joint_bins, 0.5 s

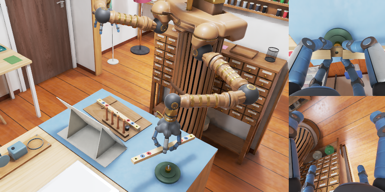R joints 6 103 81 117 75 93 -162, 321 -688 322, 1 0 -100, -78 -63 -1, 195, tips 0 -110 179, 109 0 179, 0 109 179, -109 0 179. L joints 87 85 -90 110 79 -89 71, 573 581 156, 9 8 -99, -67 -73 -12, 44, tips 0 32 178, 30 1 179, -1 -31 178, -30 -1 179. Torso joints 352. Base. Camera 1245 1352 1204, -45 -68 -58, -85 52 5

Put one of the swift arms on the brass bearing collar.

128 128 128 128 128 128 128 255 128 128 128 128 128 128 128 128 128 128 128 128 122 118 126 83 138 124 128 38 128 128 128 128 128 128 128 128 128 128 128 128 129 128 128 128
